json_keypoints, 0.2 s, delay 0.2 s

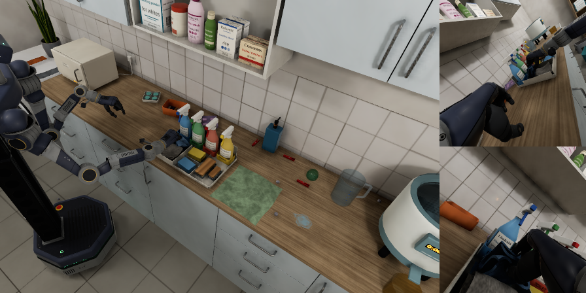R 754 -135 81, 62 36 -70, 61 35 71, 5, tips 15 29 124, 17 54 126, 6 45 63, -10 43 56, -22 42 51. L 483 118 140, 39 -18 -90, -82 38 -43, 28, tips 15 -17 124, 15 -76 126, 6 -43 74, -10 -40 66, -21 -39 59. Base. Camera 422 -1303 1197, 34 63 -70, 91 -41 7
{"right": {"points": [680.2, -177.2, 164.9, 746.6, -139.0, 71.6, 762.0, -130.0, 89.7], "thumb": [15.3, 29.1, 124.1], "index": [16.6, 53.9, 126.3], "middle": [6.1, 45.1, 62.7], "ring": [-9.8, 42.7, 55.6], "little": [-22.0, 41.6, 50.6]}, "left": {"points": [436.3, 139.7, 248.6, 463.2, 127.5, 129.8, 502.7, 109.2, 150.4], "thumb": [15.1, -16.7, 124.5], "index": [15.1, -76.5, 125.6], "middle": [6.0, -43.4, 74.0], "ring": [-10.0, -40.4, 66.2], "little": [-21.1, -39.1, 59.5]}, "base": [0.0, 0.0, 0.000]}

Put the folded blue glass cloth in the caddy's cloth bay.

{"right": {"points": [664.3, -186.1, 154.8, 726.6, -150.4, 58.1, 739.5, -142.8, 71.3], "thumb": [16.2, 43.9, 120.0], "index": [19.2, 37.6, 119.6], "middle": [6.1, 44.6, 63.0], "ring": [-10.2, 42.4, 55.8], "little": [-21.6, 41.6, 50.7]}, "left": {"points": [436.2, 139.4, 248.5, 463.4, 127.2, 129.8, 502.9, 109.0, 150.5], "thumb": [15.2, -16.2, 124.8], "index": [15.2, -76.7, 125.7], "middle": [5.7, -43.7, 73.9], "ring": [-10.0, -40.4, 66.3], "little": [-20.4, -39.3, 59.3]}, "base": [-0.1, 0.1, 0.000]}
